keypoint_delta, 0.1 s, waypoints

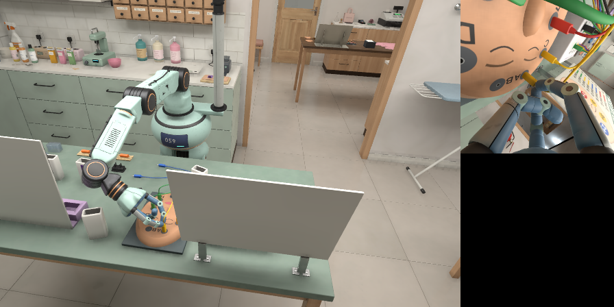R -193 678 642, 80 55 -24, 51 -83 -20, 12, tips 0 28 101, 7 2 142, -6 2 142. Base. Camera 755, 2 54 84, 100 -4 0

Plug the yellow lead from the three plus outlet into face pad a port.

R500498500498504501502496499t500500500i508505501m492505501 B500500500
